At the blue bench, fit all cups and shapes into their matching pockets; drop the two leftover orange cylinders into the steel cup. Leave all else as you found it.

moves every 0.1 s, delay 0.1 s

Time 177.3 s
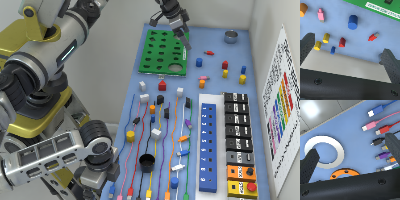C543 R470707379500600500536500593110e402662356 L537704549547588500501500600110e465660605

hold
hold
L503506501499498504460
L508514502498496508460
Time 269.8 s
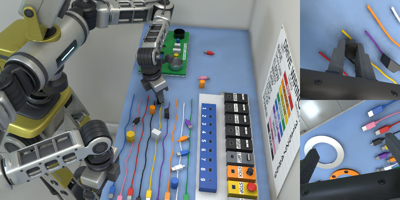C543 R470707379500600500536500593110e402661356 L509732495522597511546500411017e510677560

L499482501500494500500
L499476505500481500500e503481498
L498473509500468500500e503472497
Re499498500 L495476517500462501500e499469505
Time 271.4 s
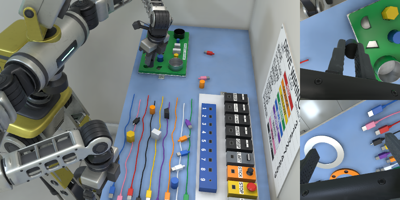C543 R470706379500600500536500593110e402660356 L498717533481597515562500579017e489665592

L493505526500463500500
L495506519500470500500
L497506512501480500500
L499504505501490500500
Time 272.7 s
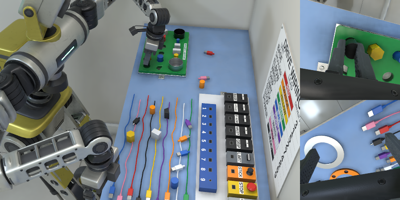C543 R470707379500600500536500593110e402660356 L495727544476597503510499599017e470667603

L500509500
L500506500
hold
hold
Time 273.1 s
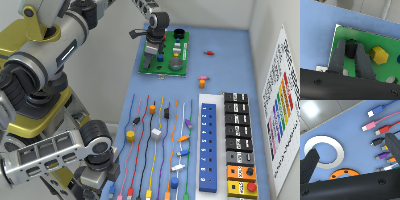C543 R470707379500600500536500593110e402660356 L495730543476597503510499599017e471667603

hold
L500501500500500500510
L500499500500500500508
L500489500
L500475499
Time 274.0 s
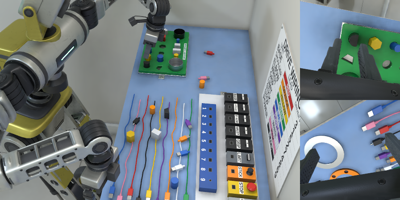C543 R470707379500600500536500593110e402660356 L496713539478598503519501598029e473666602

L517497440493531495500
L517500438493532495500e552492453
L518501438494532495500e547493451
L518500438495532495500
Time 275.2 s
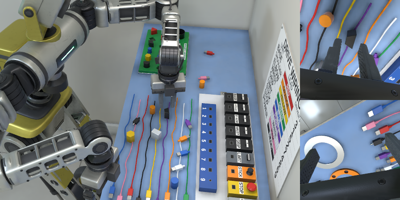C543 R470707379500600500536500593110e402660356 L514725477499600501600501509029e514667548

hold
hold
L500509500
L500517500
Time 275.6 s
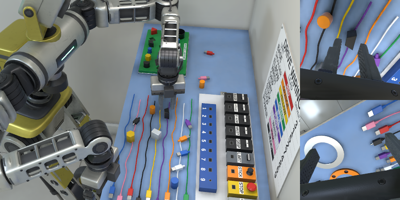C543 R470707379500600500536500593110e402660356 L514727476500600500600500509029e514669549

L500517500
L500513500
L500508500
L500504500500500500471
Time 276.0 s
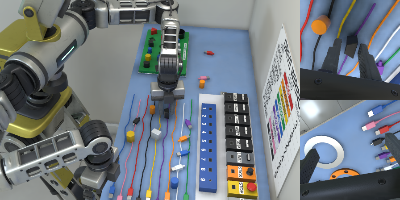C543 R470707379500600500536500593110e402660356 L514732476500600500600500509029e514671548

L500501500
hold
hold
L500498500
L500489500500501500500
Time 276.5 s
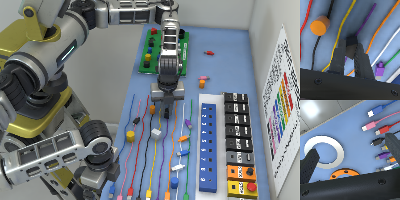C543 R470707379500600500536500593110e402660356 L514733476500600500600500509015e514672548

L500477503500502500500
L499467515500506500500
L497464531500511500500
L496475547500513500500
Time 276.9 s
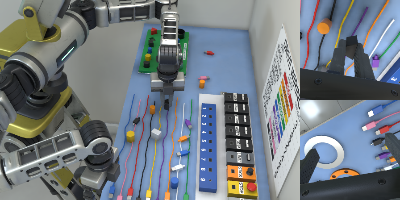C543 R470707379500600500536500593110e402660356 L514722481500600500600500502015e514668551

L495491557500513500500
L495499561501513501500
L494500561501514501500e464498555
L494501561501514500500
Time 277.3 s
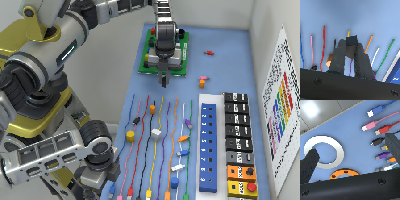C543 R470707379500600500536500593110e402660356 L512717505500600500598500482015e505666573

L494501561500513500500
L494503561500513500500
L495504558501513500500
L496507545501510500500
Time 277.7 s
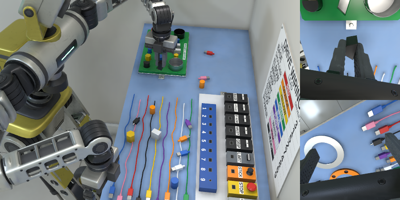C543 R470707379500600500536500593110e402660356 L510718531500600499593499463015e484666596

L497509529501507501500
L499507514
L500502505500501500500
hold
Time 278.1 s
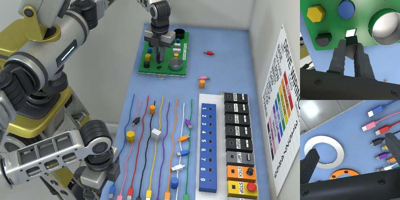C543 R470707379500600500536500593110e402660356 L509721542499600500589501455015e471666603

hold
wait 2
L501500499
hold
L500500499
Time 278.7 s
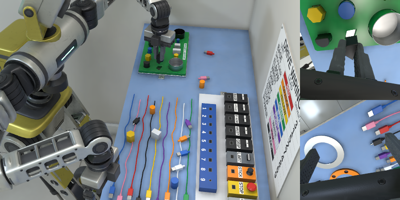C543 R470707379500600500536500593110e402660356 L509721542500600500589500455015e470666603

hold
hold
hold
L500510500
L500520500
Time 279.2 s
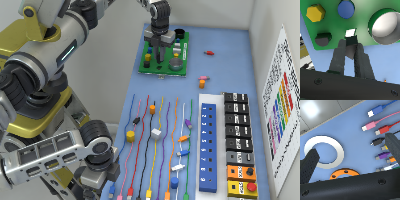C543 R470707379500600500536500593110e402660356 L509721541500600500589500455015e471666603

L500520501
L500515500
L499511500
L500509500
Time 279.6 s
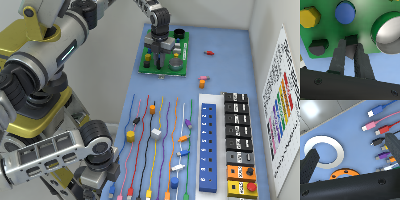C543 R470707379500600500536500593110e402660356 L509729541500600500589500455015e471667603

L500506500
L500502500
hold
hold
L500501500500500500510
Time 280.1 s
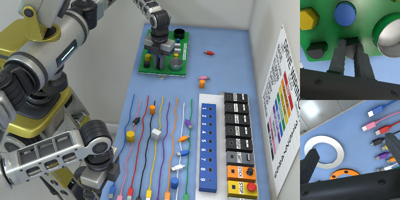C543 R470707379500600500536500593110e402660356 L509731541500600500589500455015e471667603

L500499500500500500508
L500489500
L500477496
L495475479500504500500
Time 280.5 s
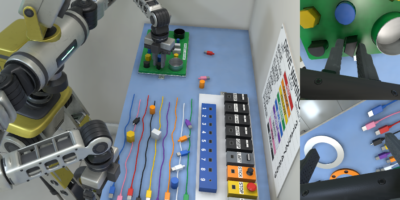C543 R470707379500600500536500593110e402660356 L509728541500600500589500455023e471667603

L490479460500508500516
L486488447500509500500e547499473
Re501503500 L484496442500509500500e553497462
L483500440500510500500
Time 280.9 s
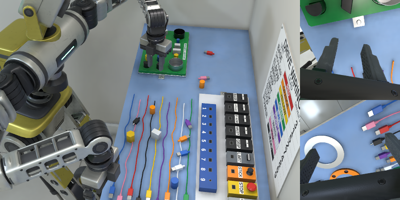C543 R470706379500600500536500593110e402660356 L504720524500600500584500446039e483667596

L484500440500511501500
L484500439499510501500
L483500439499510500500
L483500439499510500500e531499432
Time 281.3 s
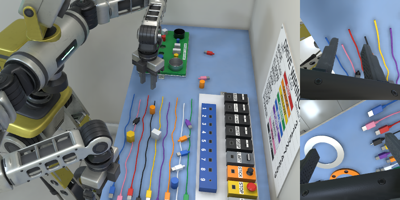C543 R470707379500600500536500593110e402661356 L497720498500600500575500434039e505666573

L484500439500510500500e522498430
L484500440500510500500e515499431
L484501440499511500500e507500434
L484503439499511500500e500501435
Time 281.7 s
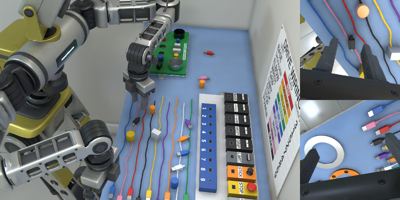C543 R470707379500600500536500593110e402661356 L489720472500600501564501423039e515666542

L485506442499510500500e495504441
L488511456499508500500e493505456
L493513473499505500500
L498509488499503500500
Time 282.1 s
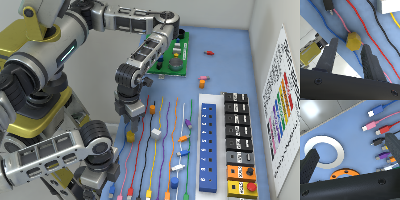C543 R470707379500600500536500593110e402661356 L483724451500600501553501415039e514667517

hold
hold
hold
hold
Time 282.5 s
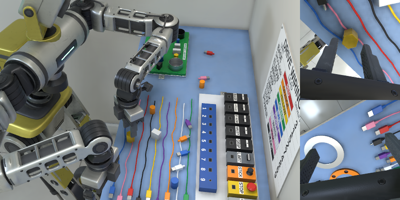C543 R470707379500600500536500593110e402661356 L483725449500600500552500415039e513668514

L500509500
L500517500500501500500
L501518500
L501513500
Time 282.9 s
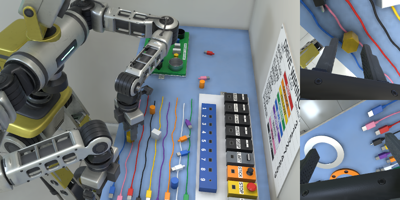C543 R470707379500600500536500593110e402661356 L483730449500600500551500414039e513670515

L500508500
L500504500500500500461
hold
hold
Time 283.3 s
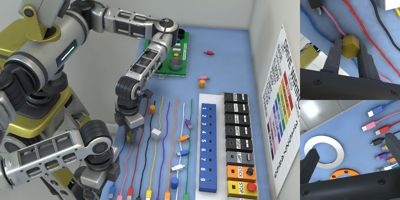C543 R470707379500600500536500593110e402661356 L483733449500600500551500414025e513672515

hold
L500498500
L500489500500499500500
L501477503500497500500
L504467516500492500500
L507464531500488500500
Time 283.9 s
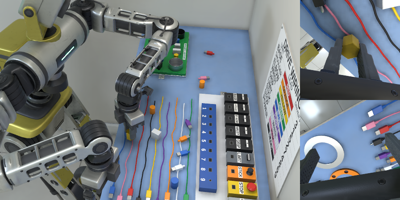C543 R470707379500600500536500593110e402661356 L483728449500600500553500415025e513670515

L510476546500486500500
L513491556500485500500
L514499561501485501500e499497567
L514500561501485501500
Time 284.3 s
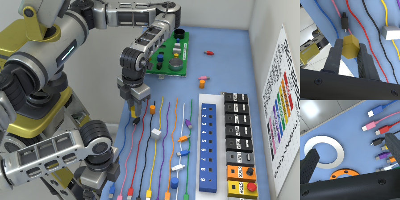C543 R470707379500600500536500593110e402661356 L488718467500600499569499427025e516665534

L513500561501485500500
L513501561501485500500
L514501562501485500500
L514501561501485500500
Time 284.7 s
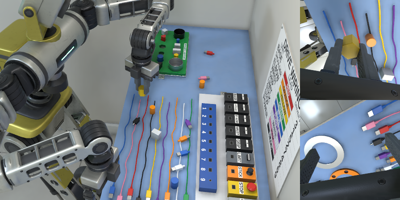C543 R470707379500600500536500593110e402661356 L493718493500600499583500444025e510665564

L514500561500485500500
L514500561500485500500
L513501561501485500500
L513501561501485500500
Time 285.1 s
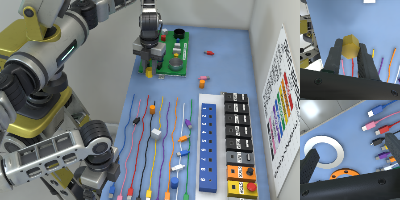C543 R470707379500600500536500593110e402661356 L500718519500600499593500464025e489666591

L514500561501485500500
L514500561501485500500
L514500560501485500500e453500516
L514500560500485500500e460502511
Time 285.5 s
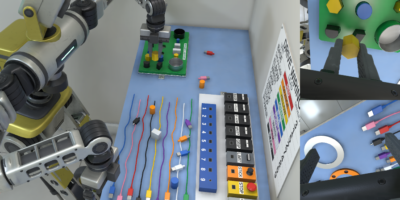C543 R470707379500600500536500593110e402661356 L505718545500600500599500486025e465666605

L514502560500485500500e467502507
L513504558501486500500e475500504
L510507545501489500500e484500503
L507509529501492500500e493500501
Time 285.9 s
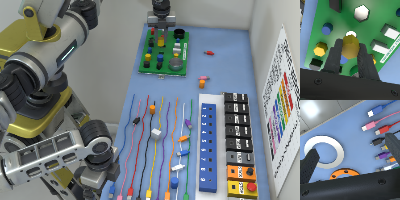C543 R470707379500600500536500593110e402661356 L511719571500600499600500508025e450666608

L504506514e497500501
hold
hold
hold
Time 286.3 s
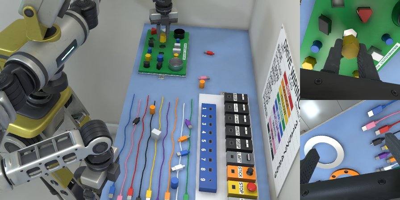C543 R470707379500600500536500593110e402661356 L513721579500600500599500515025e447666609

L501511499
L500521499
L500521500
L500515500
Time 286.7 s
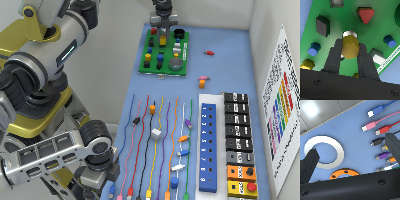C543 R470707379500600500536500593110e402661356 L513725579500600500599500515025e448666609

L500511500
L500510500
L500507500
hold
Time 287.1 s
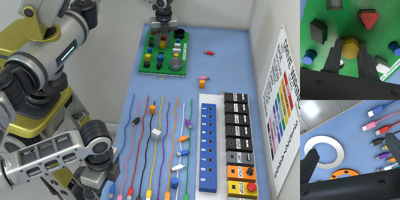C543 R470707379500600500536500593110e402661356 L513731579500600500599500515025e449666609

hold
hold
L500502500500500500510
L500502500500500500508
hold
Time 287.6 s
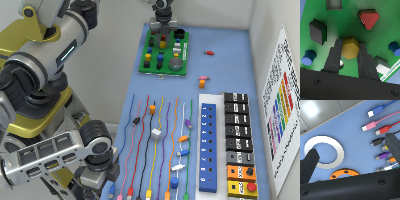C543 R470707379500600500536500593110e402661356 L513731579500600500599500515035e449665609

hold
L500494500
L500484500
L500477490500505500500
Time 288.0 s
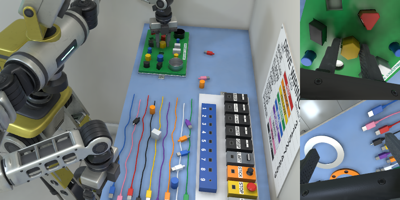C543 R470707379500600500536500593110e402661356 L513731579500600500599500515033e448665609

L498476473500515500500
L497482457500524500500
L497492447500528501500
L497499442500529501500
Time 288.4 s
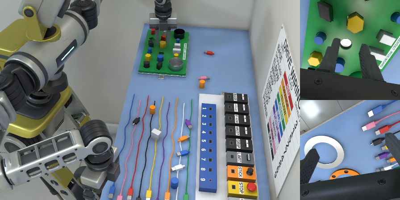C543 R470707379500600500536500593110e402661356 L513721568500600500600500495033e452665608

L497500440499530500500
L496500440499530500500
L496500441500530500500
Re500500501 L496500441500530500500e552501471
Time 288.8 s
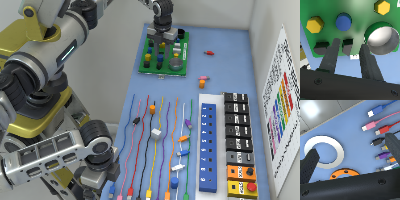C543 R470707379500600500536500593110e402661356 L511721543500600500588500453033e471666603

L496500441499530501500e552498465
L497499442499529500500
L496501441500529500500
L496501441500530500500
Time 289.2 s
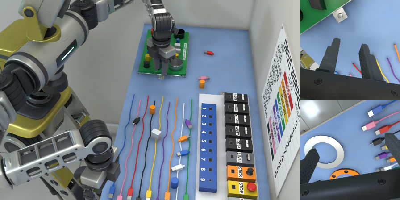C543 R470707379500600500536500593110e402661356 L509721518500600500559501419033e493666588

L497500441499530500500
L497499441499529500500
L496500441499529500500e525498441
L496500441499530500500e519497441
